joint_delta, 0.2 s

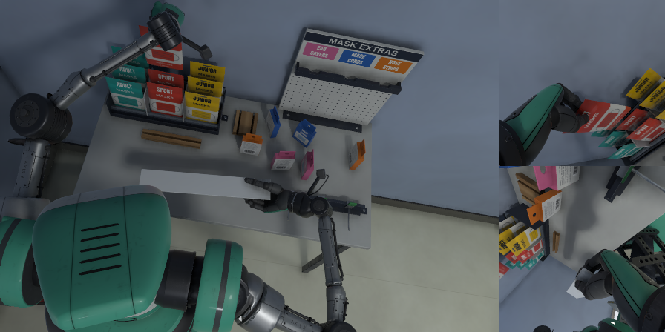R joints -45 62 45 123 132 -66 99, 363 -248 990, 23 96 19, 10 17 -98, 0, tips 16 41 123, 20 55 124, 4 55 124, -13 52 121, -27 54 109. L joints 113 8 -74 62 50 -92 31, 654 35 1194, 18 36 -92, -98 16 -13, 0, tips 16 -41 124, 21 -54 126, 5 -53 125, -13 -51 121, -28 -50 109. Torso joints 235. Base. Camera -65 -170 2043, 41 -7 -91, 12 -98 13

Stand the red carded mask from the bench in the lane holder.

R500500499499502499499501t508529485i500485493m500496499r501496499l500500500 L483448492378482569459500t501482493i499514494m500502499r500502499l500499500 B500500500
